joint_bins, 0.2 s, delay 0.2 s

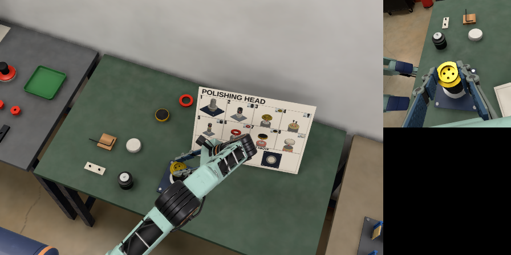R joints 47 39 17 86 24 87 45, 462 -124 162, -8 72 -69, 99 11 0, 42. Torso joints 304. Base. Camera -153 -289 1614, 47 10 -88, 20 -98 0

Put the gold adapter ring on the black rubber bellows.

128 131 127 125 127 128 128 61 128 128 128 128
